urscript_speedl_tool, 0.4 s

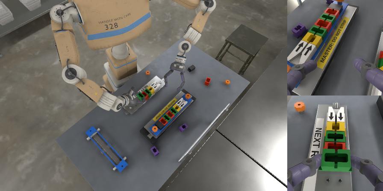R -20 997 541, 54 65 54, 71 0 -71, 34, tips 0 -25 145, 0 26 146. L 173 937 574, -25 64 -72, -95 0 32, 55, tips 0 36 146, 0 -36 146. Base. Camera 1062, 0 88 48, 100 0 0

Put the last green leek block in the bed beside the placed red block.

speedl(in_tool([-0.021, -0.002, 0.021, 0.00, 0.00, 0.00]), a=5) # right
rq_move(216) # right
set_thumb([0.000, 0.000, 0.000]) # right
set_index([0.000, 0.000, 0.000]) # right
speedl(in_tool([0.000, 0.000, 0.000, 0.00, 0.00, 0.00]), a=5) # left
rq_move(142) # left
set_thumb([0.000, 0.000, 0.000]) # left
set_index([0.000, 0.000, 0.000]) # left
set_base([0.000, 0.000, 0.000])
